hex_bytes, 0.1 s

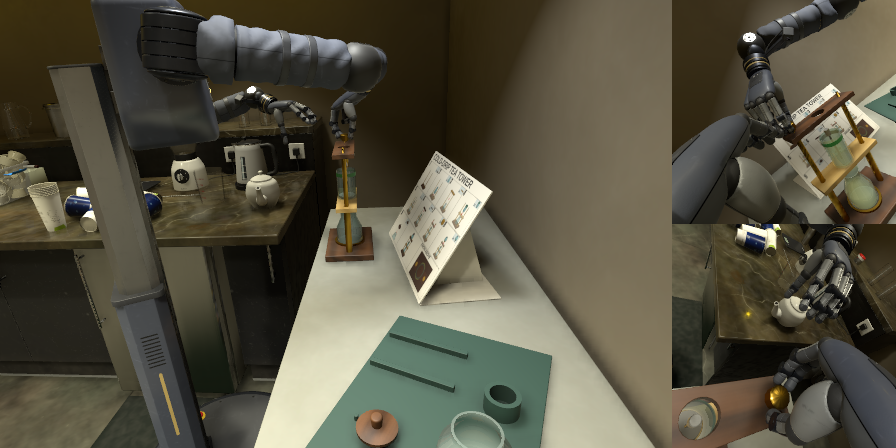R 13 198 1208, 0 100 -1, -74 0 67, 27, tips 15 26 124, 24 68 125, 7 68 125, -10 40 66, -21 39 60. L -139 192 1297, 39 83 -40, -74 54 39, 96, tips 15 12 123, 21 -106 124, 4 -106 125, -13 -107 122, -28 -104 102. Camera 1383, -3 37 93, 100 7 0

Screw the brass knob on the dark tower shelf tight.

7F88057FA7E27FE71BCD48018208008007EF8008007E8800800800800800800800800800800800800800000800800800800800800800800800800800800800800800
